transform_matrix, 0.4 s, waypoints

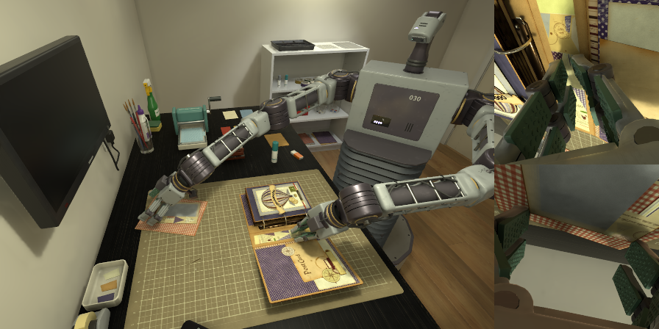R 867 -560 32, 43 -59 -68, 82 57 1, 95. L 684 -113 27, -6 -51 -86, 50 73 -47, 14. Camera 1170 17 626, -67 -45 -59, -56 83 0
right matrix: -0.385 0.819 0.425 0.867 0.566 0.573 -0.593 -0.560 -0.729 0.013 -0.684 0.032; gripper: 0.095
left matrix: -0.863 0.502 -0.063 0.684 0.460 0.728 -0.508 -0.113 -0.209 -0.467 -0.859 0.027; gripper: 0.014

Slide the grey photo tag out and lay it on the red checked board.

right matrix: -0.383 0.818 0.429 0.867 0.564 0.575 -0.592 -0.559 -0.731 0.015 -0.682 0.027; gripper: 0.092
left matrix: -0.863 0.501 -0.063 0.682 0.459 0.727 -0.510 -0.114 -0.210 -0.470 -0.858 0.024
